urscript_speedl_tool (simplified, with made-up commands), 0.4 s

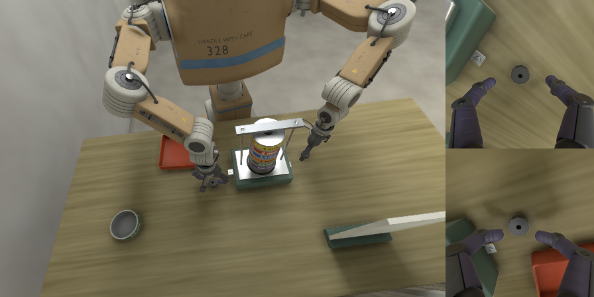R -87 741 280, 1 100 0, -98 1 21, 44, tips 0 -31 130, 0 30 130. L 300 727 396, -1 100 0, 63 1 78, 80, tips 0 50 146, 0 -47 147. Base. Camera 774, -5 87 50, 100 6 0

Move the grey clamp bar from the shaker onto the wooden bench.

right: speedl(in_tool([-0.025, -0.006, -0.182, 0.05, -0.09, 0.55]), a=5)
right: rq_move(167)
right: set_thumb([0.000, 0.000, 0.000])
right: set_index([0.000, 0.000, 0.000])
left: speedl(in_tool([0.013, -0.022, -0.058, 0.20, 0.44, -0.23]), a=5)
left: rq_move(18)
left: set_thumb([0.000, 0.014, 0.001])
left: set_index([0.000, -0.012, 0.000])
set_base([0.000, 0.000, 0.000])
